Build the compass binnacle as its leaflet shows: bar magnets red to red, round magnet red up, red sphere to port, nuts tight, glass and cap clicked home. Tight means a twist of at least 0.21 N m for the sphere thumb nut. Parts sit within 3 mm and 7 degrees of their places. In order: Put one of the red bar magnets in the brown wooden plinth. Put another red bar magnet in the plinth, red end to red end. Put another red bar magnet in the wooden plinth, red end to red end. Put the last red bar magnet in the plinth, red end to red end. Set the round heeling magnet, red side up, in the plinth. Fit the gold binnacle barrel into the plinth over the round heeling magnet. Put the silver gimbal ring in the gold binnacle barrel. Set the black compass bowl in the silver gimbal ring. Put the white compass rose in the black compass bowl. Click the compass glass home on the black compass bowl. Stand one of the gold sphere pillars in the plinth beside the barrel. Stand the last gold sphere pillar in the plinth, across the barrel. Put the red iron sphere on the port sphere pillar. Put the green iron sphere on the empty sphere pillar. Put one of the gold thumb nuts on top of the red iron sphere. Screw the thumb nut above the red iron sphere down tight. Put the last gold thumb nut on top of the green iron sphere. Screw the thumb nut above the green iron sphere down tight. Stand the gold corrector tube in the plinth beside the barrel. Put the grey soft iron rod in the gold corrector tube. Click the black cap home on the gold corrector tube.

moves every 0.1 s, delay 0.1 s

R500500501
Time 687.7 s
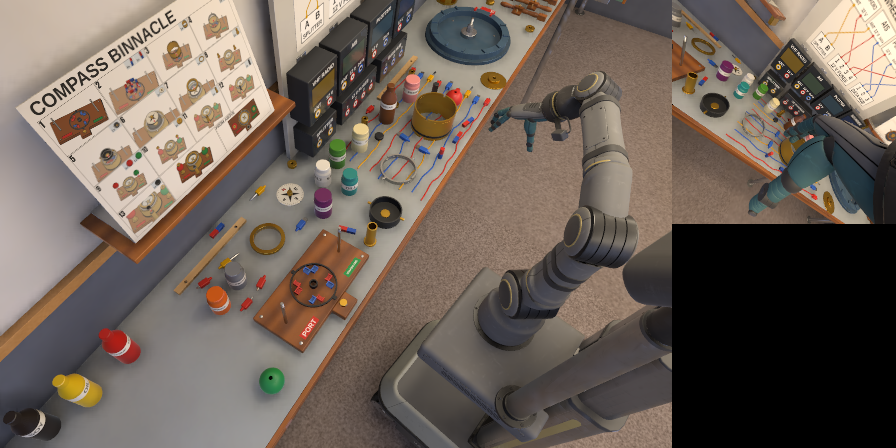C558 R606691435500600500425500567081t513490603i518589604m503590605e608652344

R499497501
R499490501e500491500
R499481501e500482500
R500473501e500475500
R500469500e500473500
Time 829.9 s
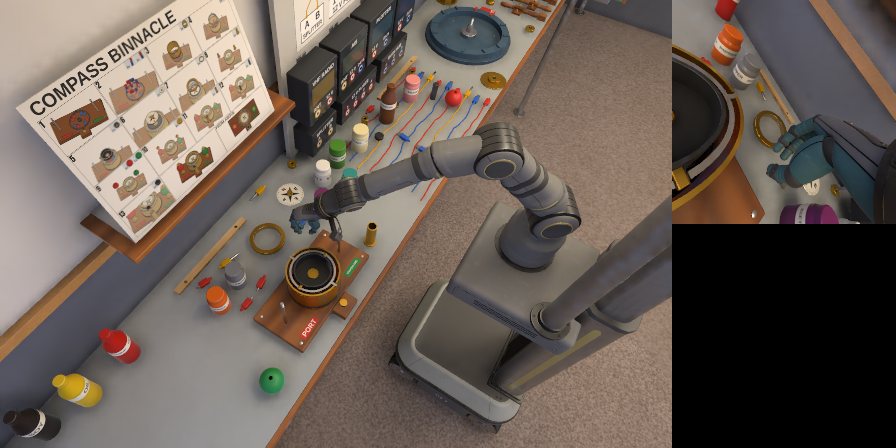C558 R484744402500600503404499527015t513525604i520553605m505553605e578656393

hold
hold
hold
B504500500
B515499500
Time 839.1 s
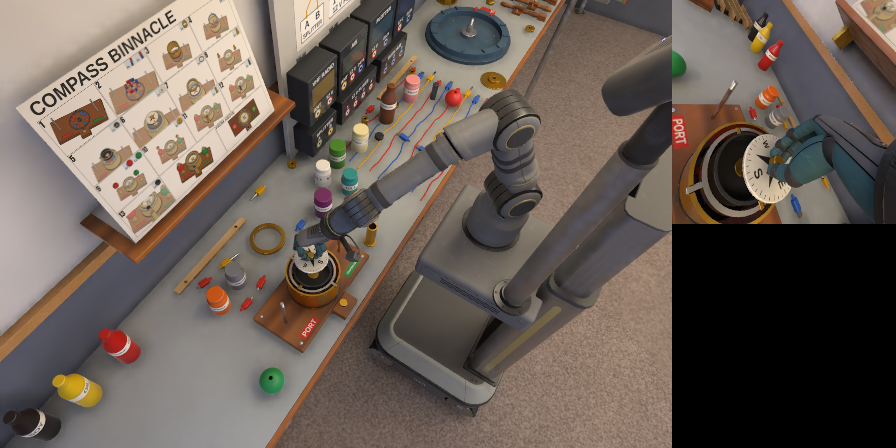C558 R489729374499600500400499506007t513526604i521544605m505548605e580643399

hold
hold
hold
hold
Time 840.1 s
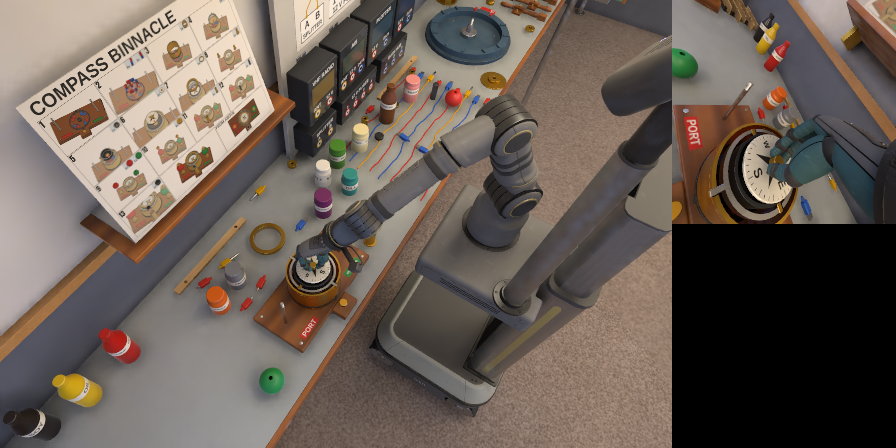C558 R490732371500600500400500505007t513526604i521544605m504547605e578644397

hold
R500500501
R499502501501501501500
R499503501
R499504501501501501500
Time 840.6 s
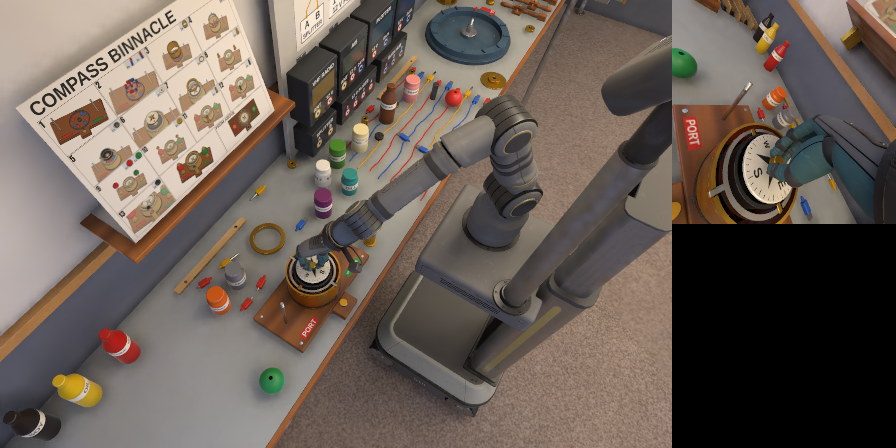C558 R490733371499600500400499506007t513526604i521544605m504547605e578644397

R499505501501501501500
R500505501
R500505502
R500505502
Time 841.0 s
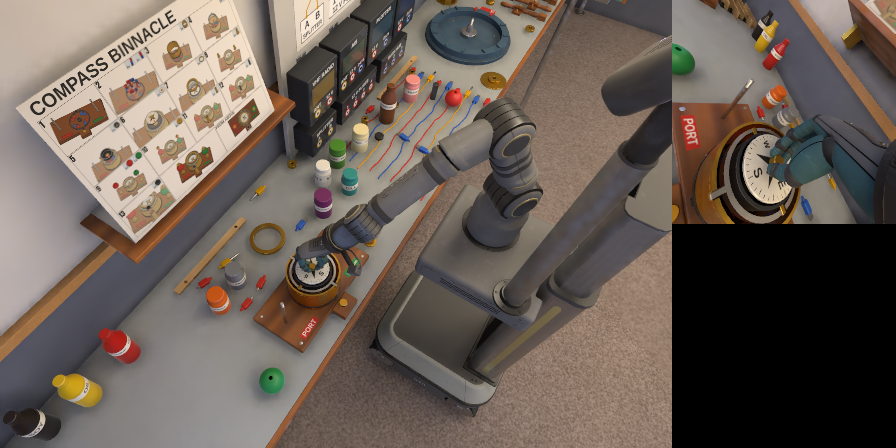C558 R489734371498600501400498507007t513526604i521544605m504547605e577645396

R501505501
R501505501e496502502
R501505501
R500505501
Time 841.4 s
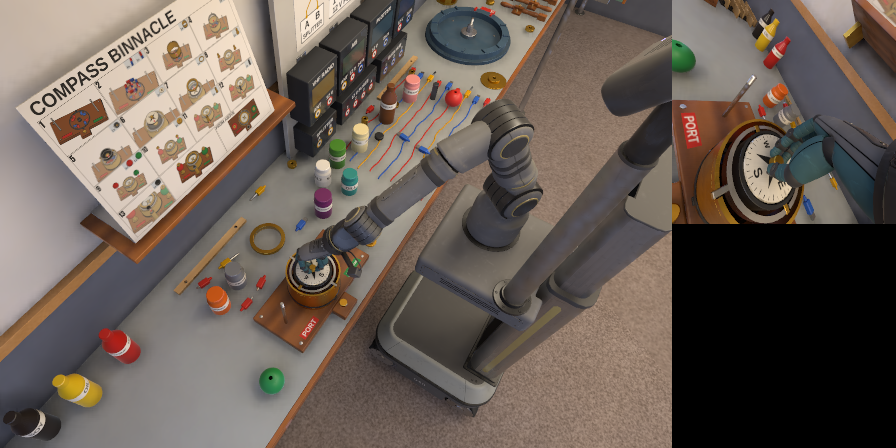C558 R489736371498600502400498507007t513526604i521544605m504547605e577645396

R500505501
R500505501
R500505501
R500505501
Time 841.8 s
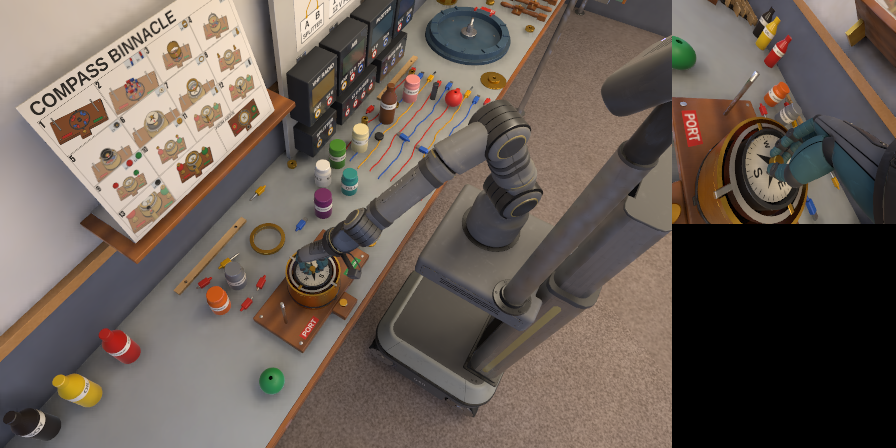C558 R489738371498600502400498507007t513526604i521544605m504547605e576646396

R500505501
hold
hold
hold
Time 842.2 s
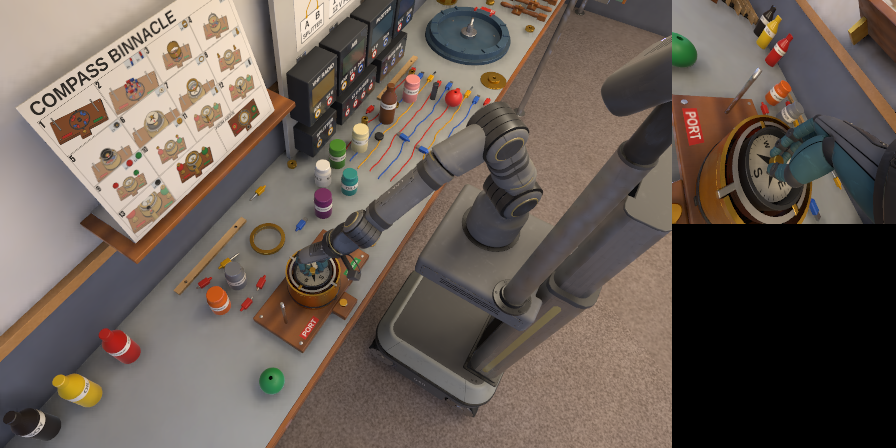C558 R489740371498600502400498507007t513526604i521544605m504547605e575646395

R501500501
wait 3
Rt500508498i498496499m500496498
Rt500501500i500499500m500499500
Rt500499500i500501500m500501500
Rt500498500i500501500m500501500
Rt500498500i500502500m500502500
Rt500497500i500503500m500503500
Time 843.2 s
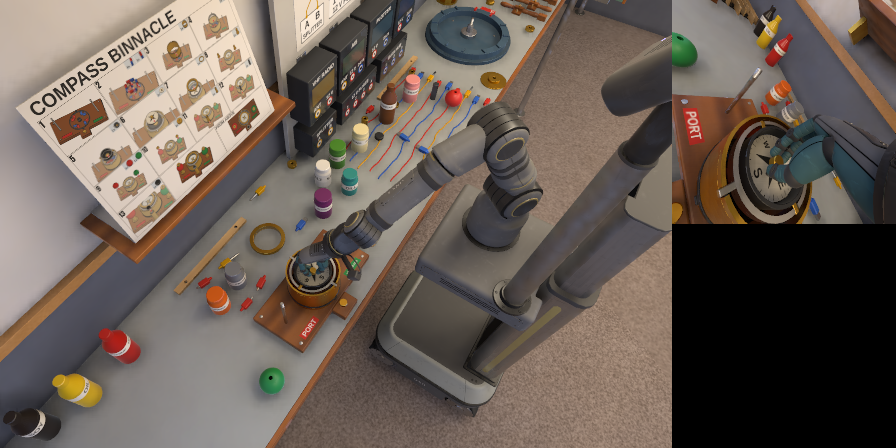C558 R489740371498600502400498507011t513524604i521546605m504549605e575646395

Rt500493500i501512500m500509500
Rt500492500i499514499m501508500
Rt500493500i499514499
Rt500495500i498507499m501502500
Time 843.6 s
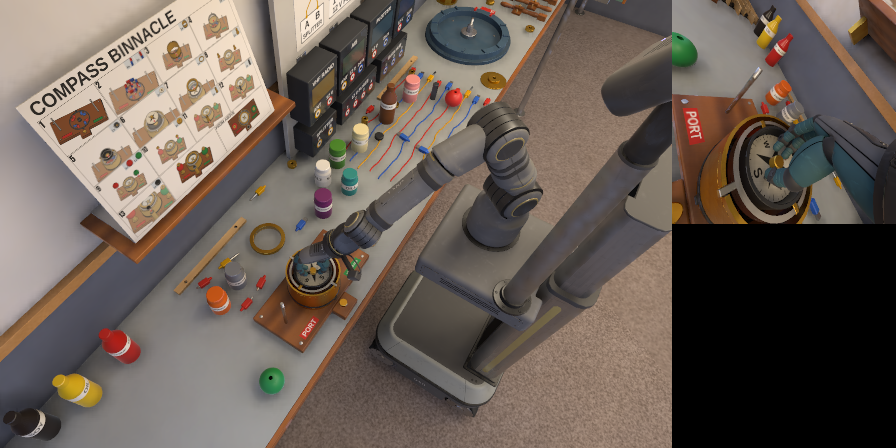C558 R489740371498600502400498507026t513519604i521557605m505557605e575646395

Ri499500501
Rt500503500
R500497501t500504500
R500492501i501500500m500499500
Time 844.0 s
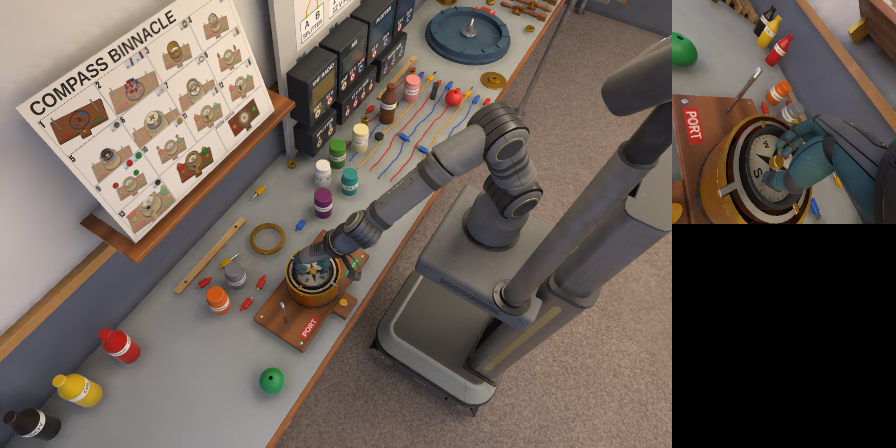C558 R489740371498600502400498507029t513517604i520560605m505558605e575646395

R500488501t500509499i500497499m500496499
R500486501t501514497i500494499m500493498
R500488501t500500501i500498500m500501500
Rt500496501
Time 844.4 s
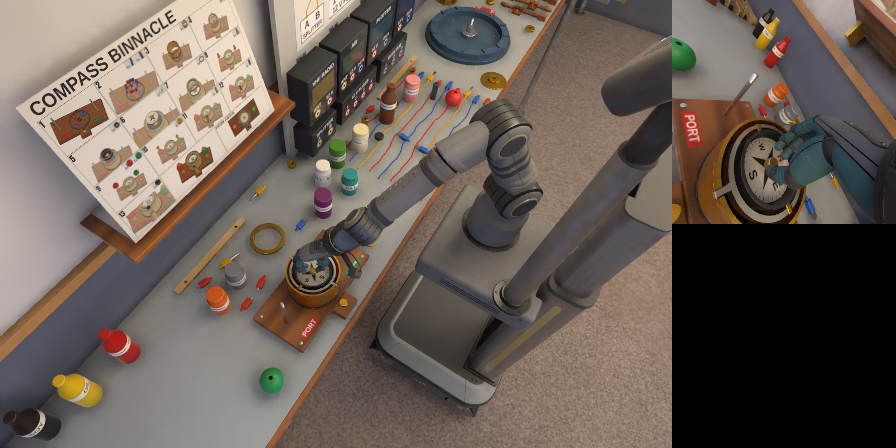C558 R489736371498600502400498507014t513528603i520556605m505553604e576645396

hold
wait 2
Ri500501500
Rt500493502i500509501m500504501
Rt500480501i500523499m500515501
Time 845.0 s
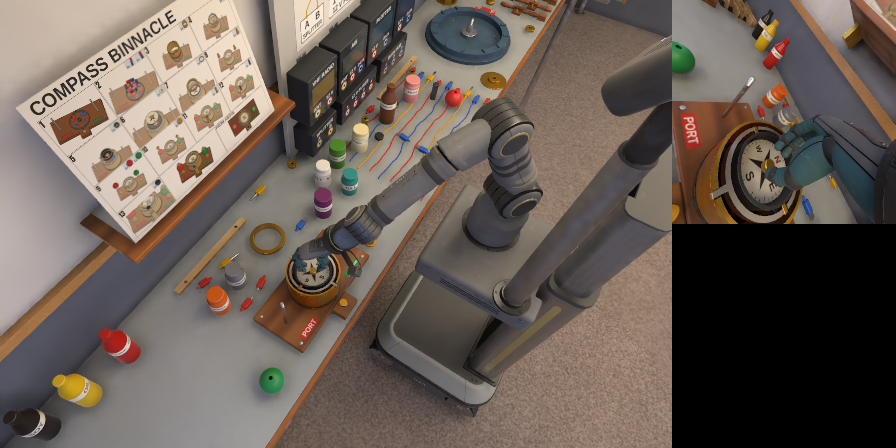C558 R489735371498600502400498507024t513521604i520558605m505557605e577645397

Rt499461494i499538493m499537495
Rt499456486i498542486m498542490
Ri498529487m498536487
Rt499482488
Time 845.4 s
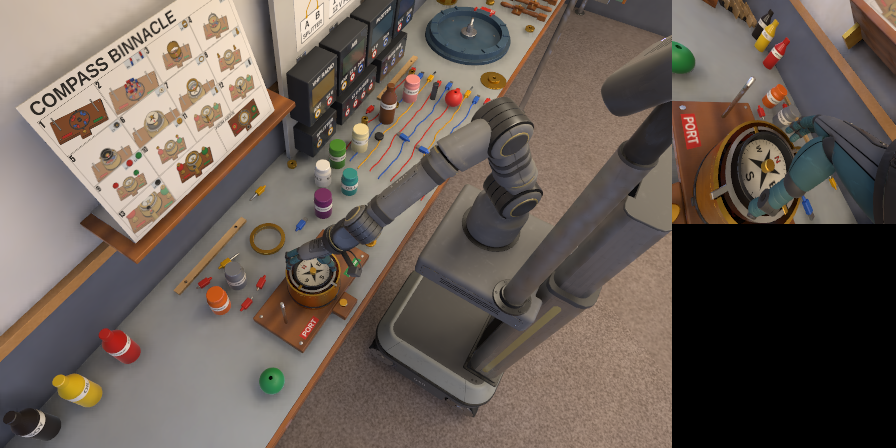C558 R489735371498600502400498507081t512481599i519599598m504595600e577645397

Rt501493494i499507495m500509494
Rt501497497m500505496
R499500503t501501501i500497502m500497503
R492500510500499500500t500504503i500494505m500495504
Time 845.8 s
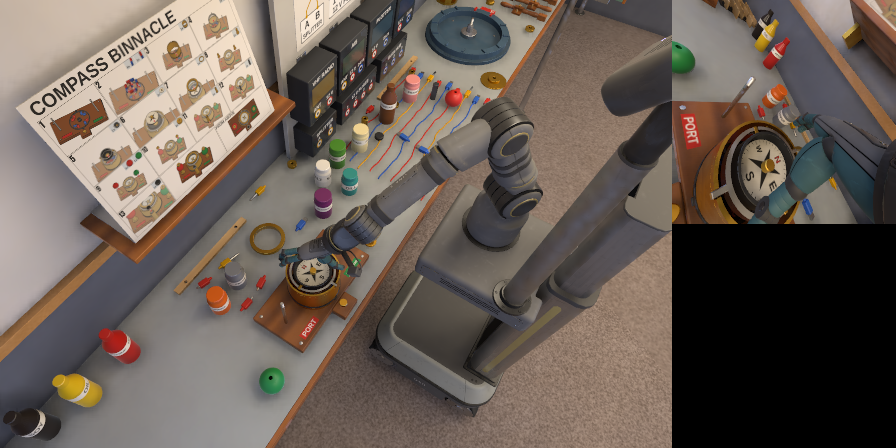C558 R489735371498600502400498507081t513469590i518610591m504609592e577645397

R485500519499497499500
R478500526499496499500t500504503i500495504m500494504
R475500530499495499500t500503502i500496503
R474500532500495499500
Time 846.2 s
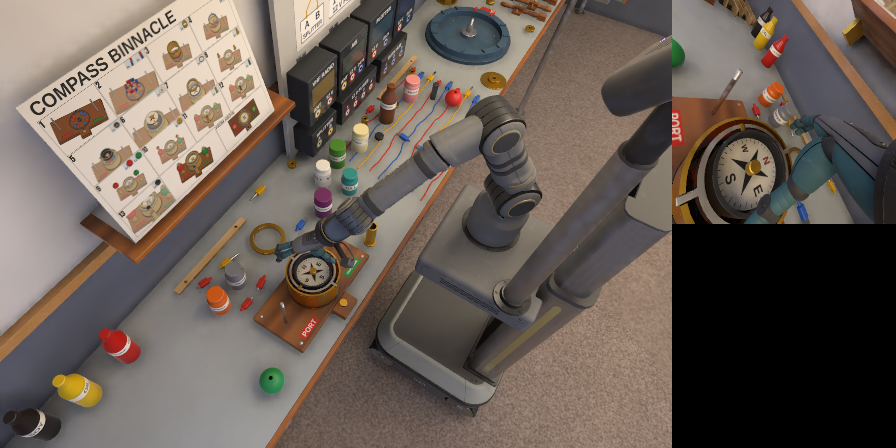C558 R485735377499600501400499504081t513474594i518603596m504603597e574646399

R473500533500495499500t500503502
R470501537499495498500t500503502
R466503541499494498500t500501501i500497501m500499501
R461509547499493498500i500499500m499500500
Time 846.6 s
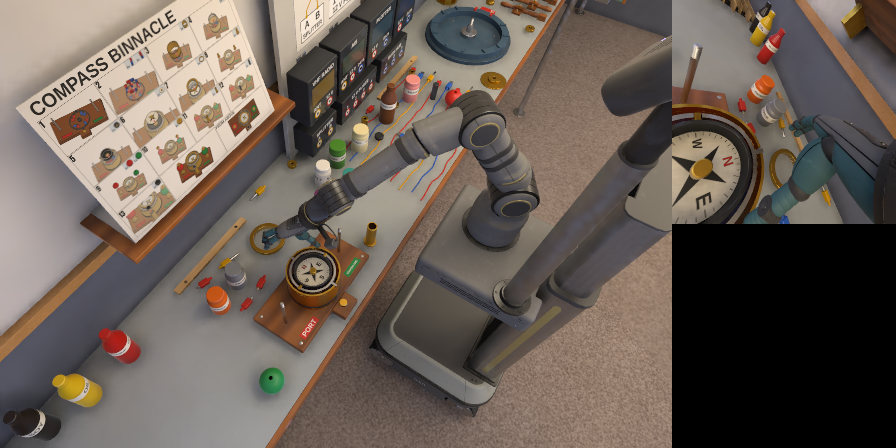C558 R475736387501600501400501498081t513477596i518600598m504601599e568649406

R459516550499492498500t500501501m500501500
R462527546499493499500m500501500
R469536539499494499500i500501500
R479540526i500501500
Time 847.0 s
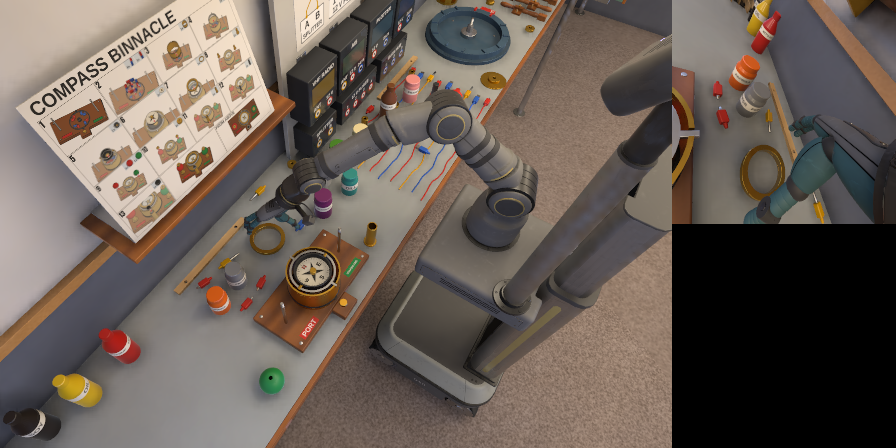C558 R463742402504600500401504490081t513478597i518599598m503601599e558659418

R488538516
R495527507
hold
hold
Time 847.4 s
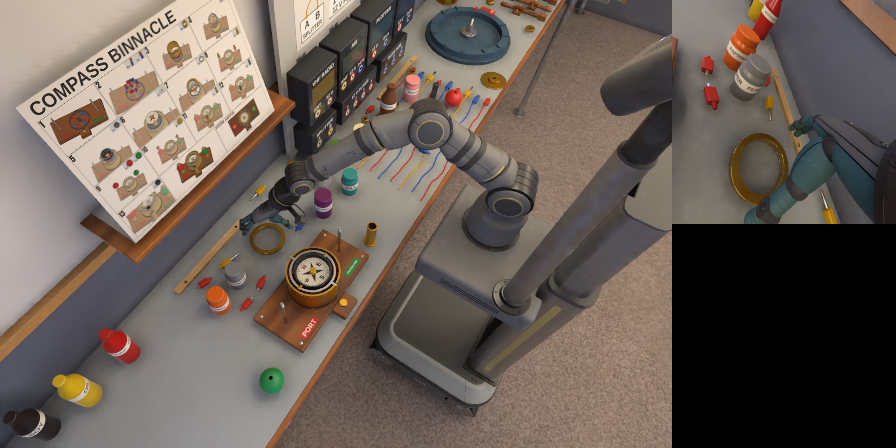C558 R458753407504600500401504487081t513479598i518600598m503601599e551669423

R500501501
hold
hold
R500505501
R500512501
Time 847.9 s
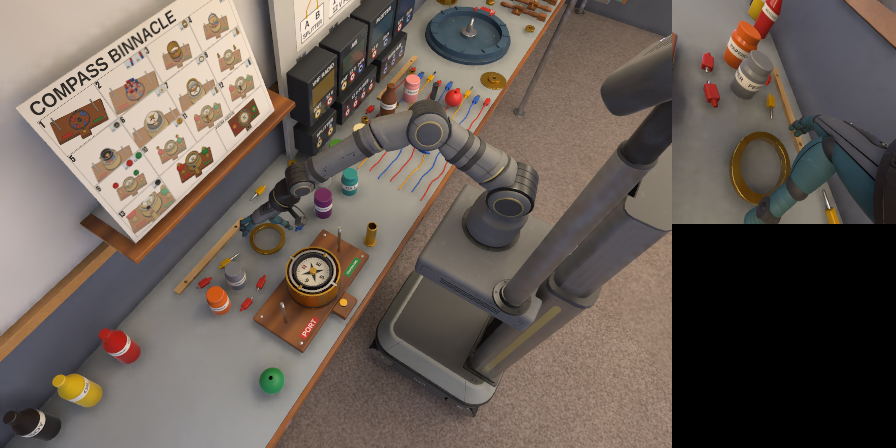C558 R458754407504600500401504487081t513479598i518600598m503601599e551670423

R500518501
R501521501
R501520501
R501517501
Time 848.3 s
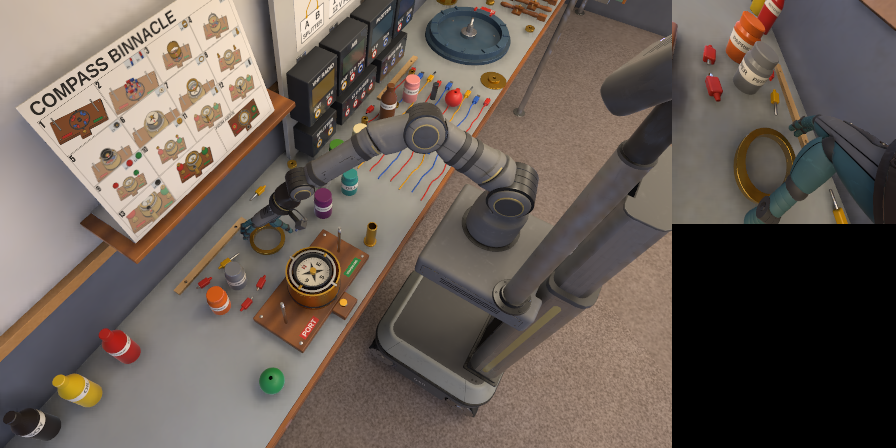C558 R458759407504600500401504487081t513479598i518600598m503601599e549672422

R501511501
R500505500
hold
hold
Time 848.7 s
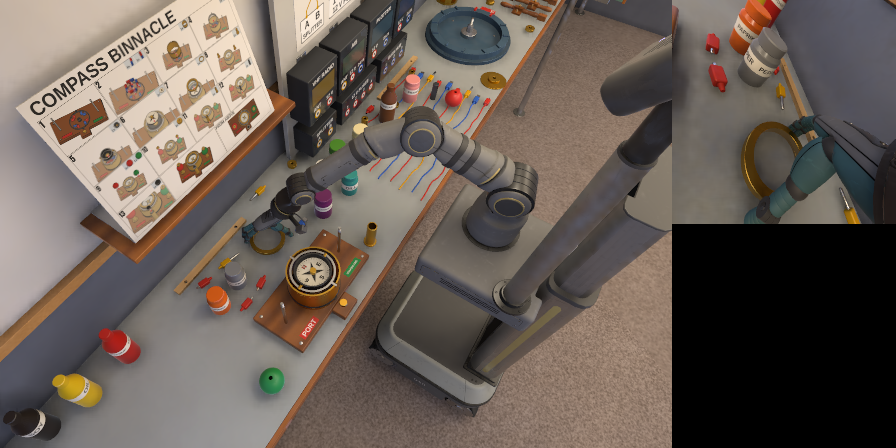C558 R458763407504600500401504487081t513479598i518600598m503601599e548674422

hold
hold
hold
R501500500
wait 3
Rt500502501i500495503m500496502
Rt500505503i500493504m500494504
Ri500493504m500494503
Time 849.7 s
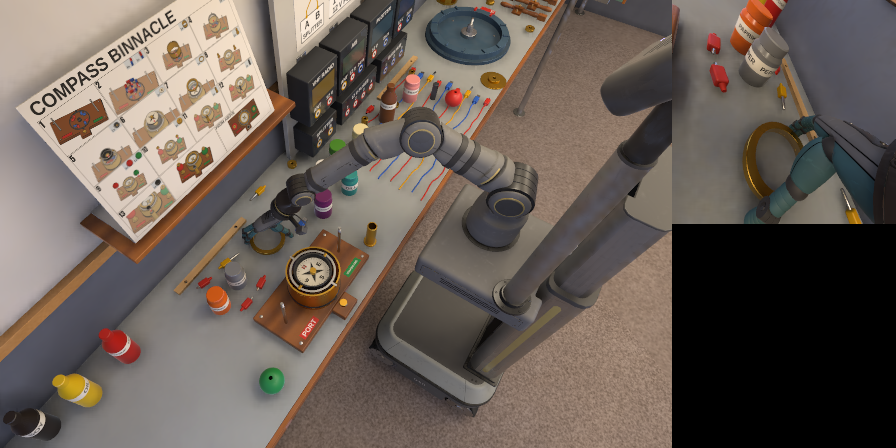C558 R458764407504600500401504487081t513479598i518600598m503601599e548674422

Ri500499500m500494503
Rm500493503
Rt500501500i500501499
Rt500504502m500494503
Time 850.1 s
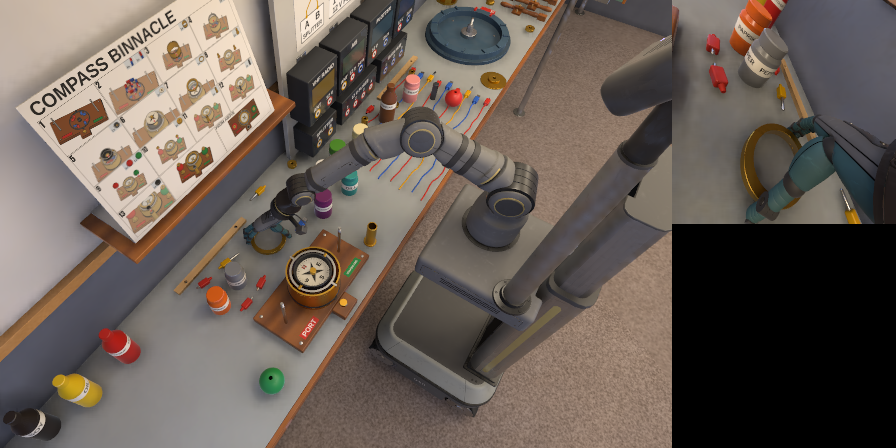C558 R458763407504600500401504487081t513483600i518596600m503595603e548674422

Rt500506503i500501500m500493502
hold
Rt500505502m500492501
Rt500503501i500498501m500498500
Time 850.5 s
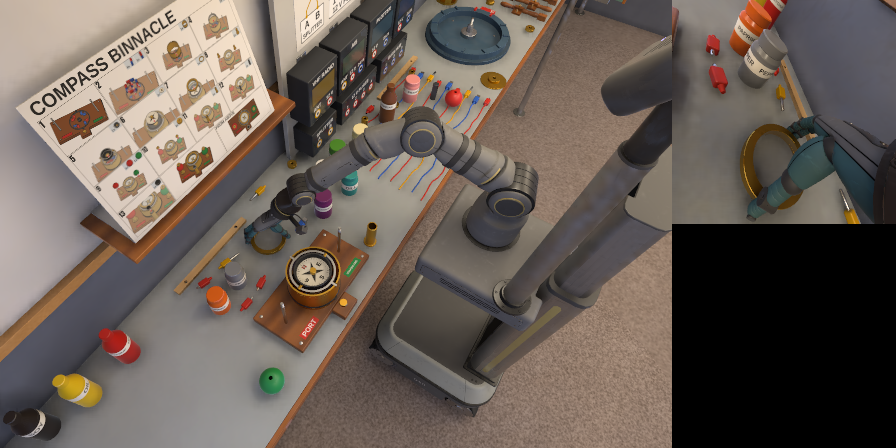C558 R458763407503600500401503487081t512487602i518597600m503593604e548674422

Rt500509503i500494502m500496501
Rt500515504i500491503m500494501
Rt501519504i500490503m500491501
Rm500491502
Rt500518504
R501499501
R501488500
R501475500
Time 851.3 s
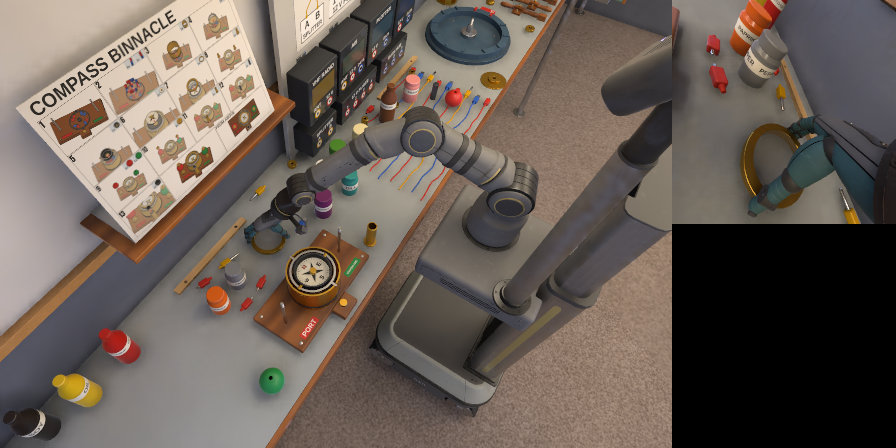C558 R458763407504600500401504487081t513489603i518594601m503593604e548674422

R503457497
R507445493
R516438484
R525437474
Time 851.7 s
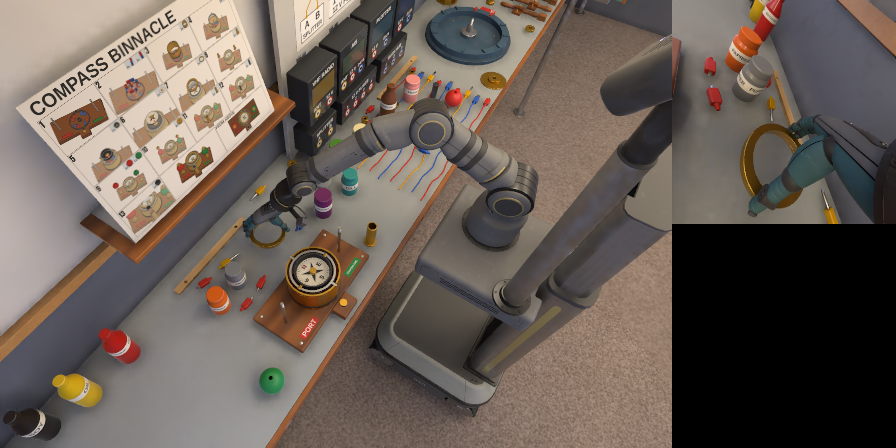C558 R459750405504600500401504488081t513489603i518594601m503593604e552668422

R534447464
R541460456
R544475452
R546484451
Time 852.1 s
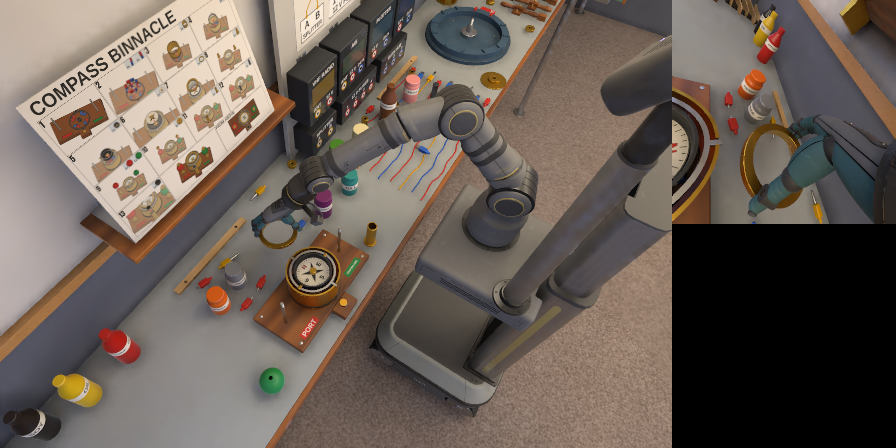C558 R470734394503600500401503487081t513489603i518594601m503593604e562655416

R545491451
R544496453500500500500
R538503459
R531508467
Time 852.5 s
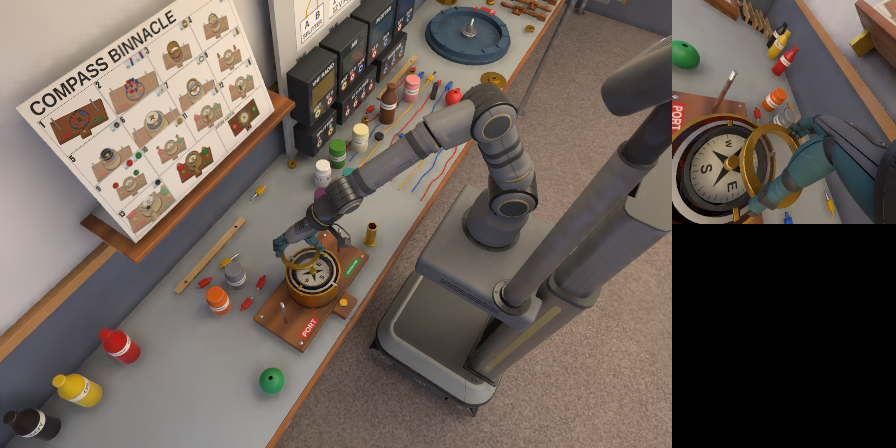C558 R484731378503600500401503488081t513489603i518594601m503593604e573646408

R520509480
hold
hold
hold
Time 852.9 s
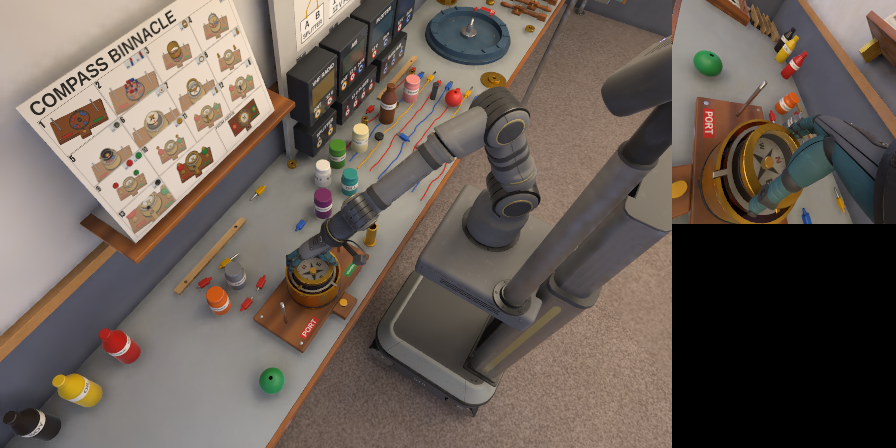C558 R491734371503600500401503488081t513489603i518594601m503593604e576644403

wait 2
R499500501501500499500
R499502501t499516504m500491502
R499503501
R499504501
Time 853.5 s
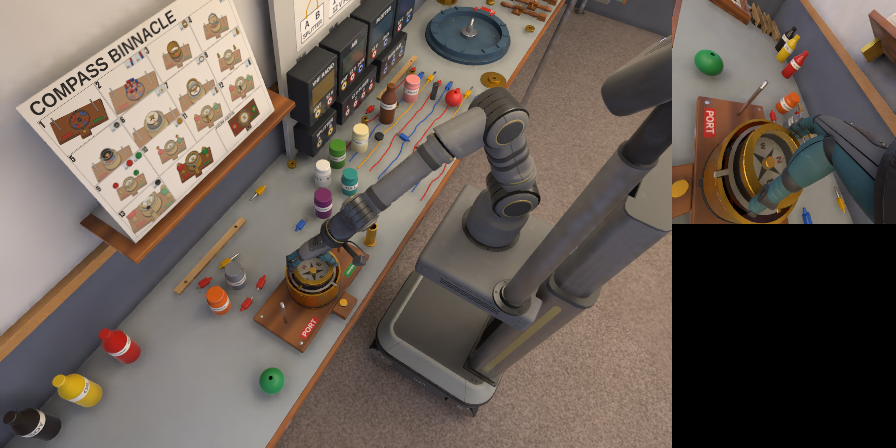C558 R491734371504600501401504488081t512489603i518594601m503593604e576645403

R500504501
R500504501
R500504501
R500504502
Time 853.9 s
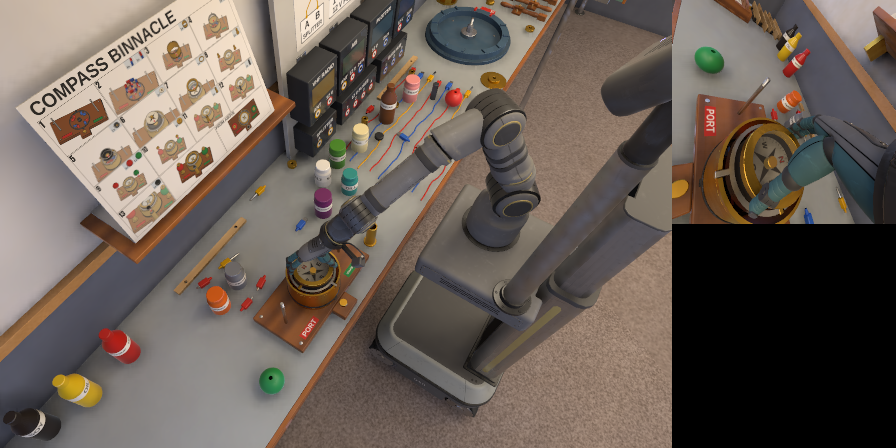C558 R490736371504600501401505488081t512489603i518593601m504593605e575645402

hold
hold
hold
R501504501t501525504i499487504m500488501
R501506501t501528504i499485504m500487501
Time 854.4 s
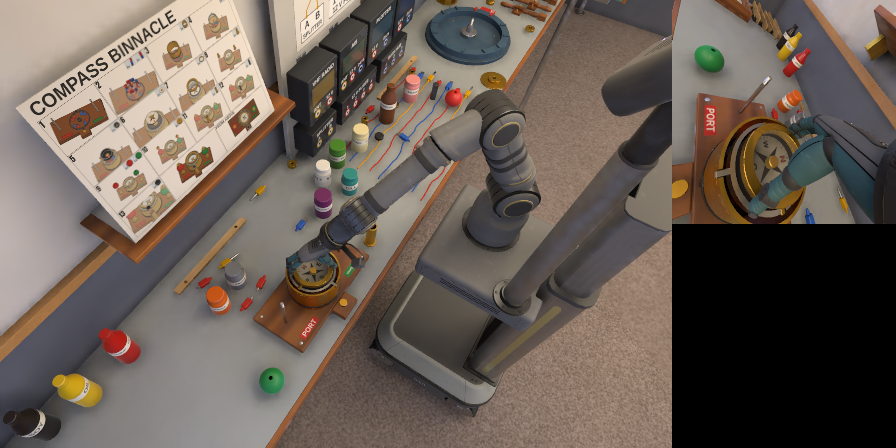C558 R490737371504600501401504488081t512489603i518593601m504593605e575645402

R501509501t501530504i499483505m500485502e495502501
R500510501
R500510502t501530504
hold
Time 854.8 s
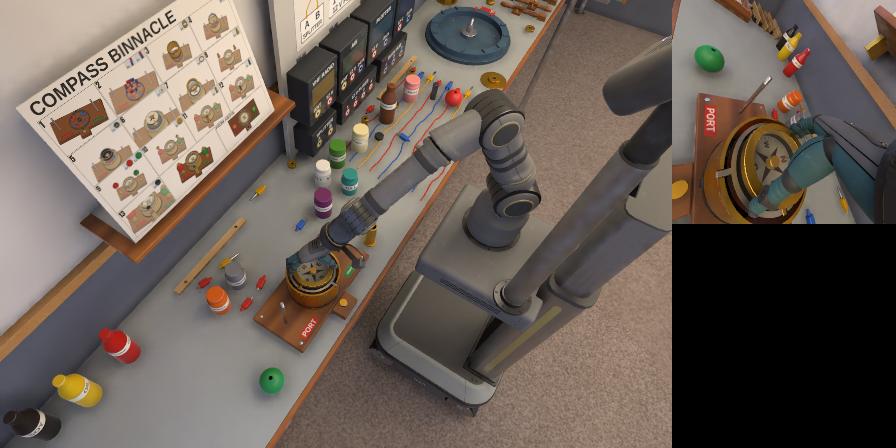C558 R490737371504600501401504488081t512489603i517593602m503592604e574645402

R501509502t501532504i500483504m500487502
hold
hold
R501504502
R501499501
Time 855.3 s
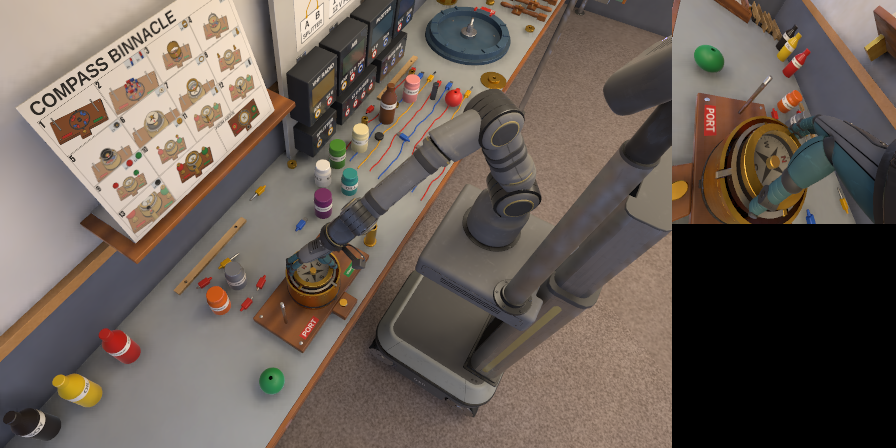C558 R490737371503600501401503488081t512489603i517593602m503592604e574646403

R501497501
R501496500
hold
hold
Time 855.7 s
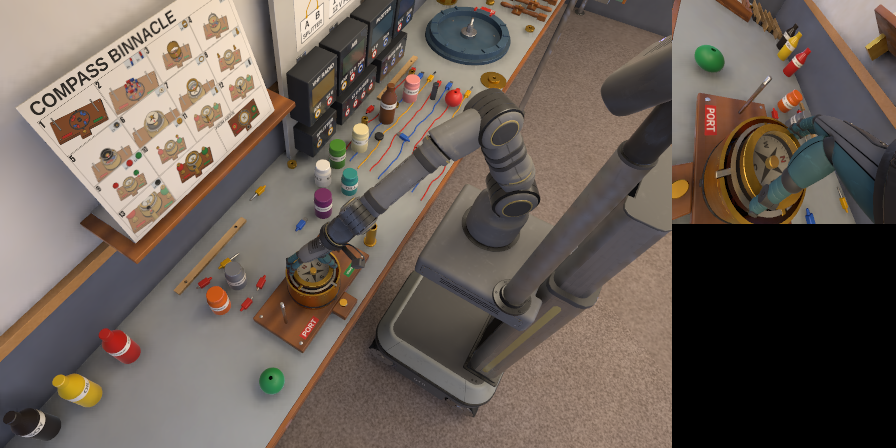C558 R490737371504600501401505488081t512489603i517593602m503592605e574645403

hold
R500499501t501523504i500487503m500490501
Rt500508502i500496501m500497500
Rt500499500i500501500m500501500
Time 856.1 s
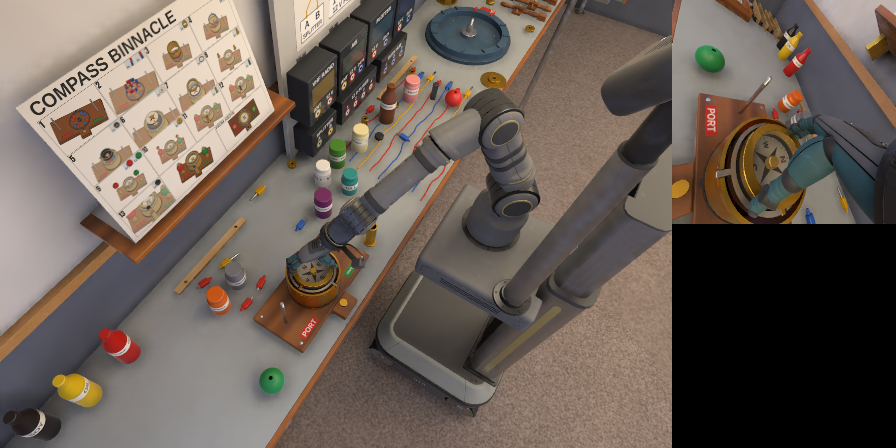C558 R490737371504600501401505488081t512489603i518593602m503592605e574645403

R500499501t500499499i500502499m500501499
Rt500499499i500502499m500502499
R500498501t500498498i500502498m500503498
R501492501t500494496i500505496m500506496
R501486501t500493496i500505497
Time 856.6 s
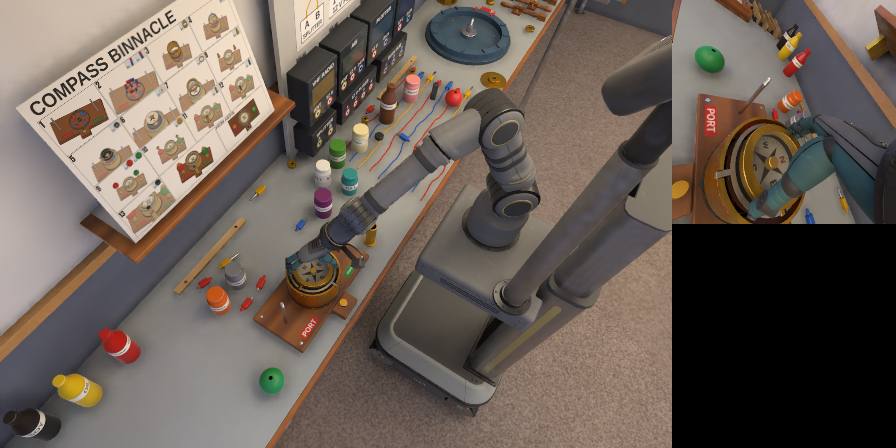C558 R490736371504600501401504488081t512487602i518595600m503595603e574645403

R501483501t501495498i500503499m500503498
R500483501i500500501
R500488501
hold
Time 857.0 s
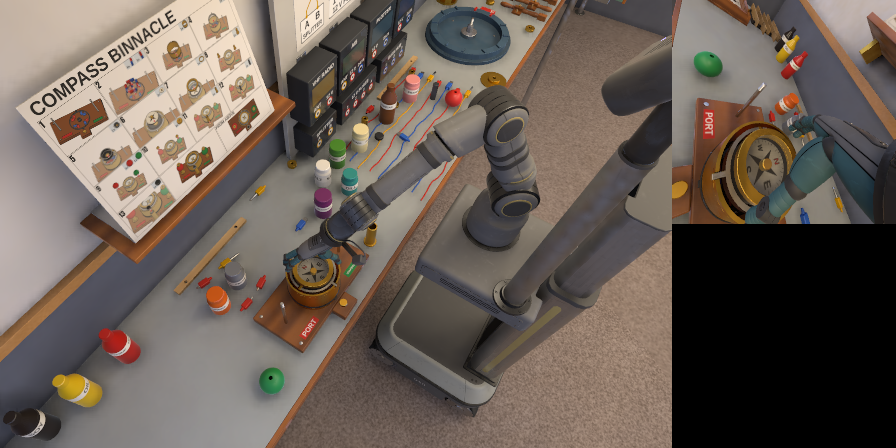C558 R491732371504600501401504488081t513481599i518600598m503599600e576644404

hold
Rm500499500
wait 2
Ri500499501
Rt500502501i501497502m501499501
Rt500505503i502494504m501496503
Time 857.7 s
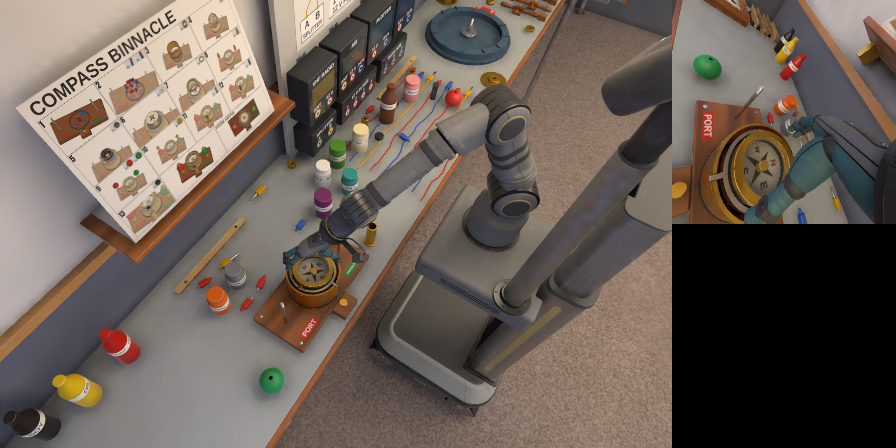C558 R490730371504600501401505488081t513480599i518599599m503598600e577644404

Rt500508504i502492504m502493504
Rt500508504i502493504m502492504
hold
hold
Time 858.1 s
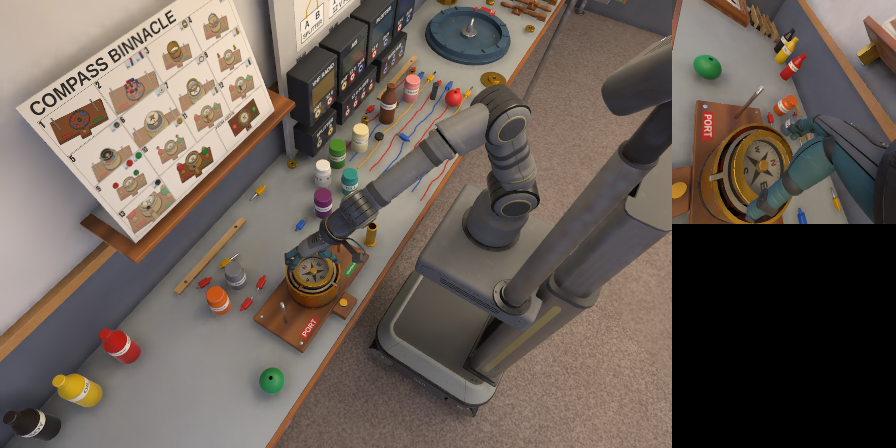C558 R490730371504600501401505488081t513487602i520591603m505592604e577644404

hold
hold
R500488504501501500500t500505501i500492501m500494500
R500478510502502500500t500511501i500486501m500488500
R500471523505505498500t500514501i500487500m500488500
